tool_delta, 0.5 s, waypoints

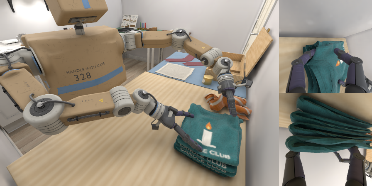R 198 388 316, 87 47 -15, 17 -1 99, 126, tips 0 -75 146, 0 74 147. L 367 368 367, -9 51 -86, -52 -76 -39, 46, tips 0 32 146, 0 -31 147. Base. Camera 468, -1 57 82, 100 1 0

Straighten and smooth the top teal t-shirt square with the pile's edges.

R501499501501501499500t500501500i500498500 L495502508500500499499t500500500i500500500 B500500500
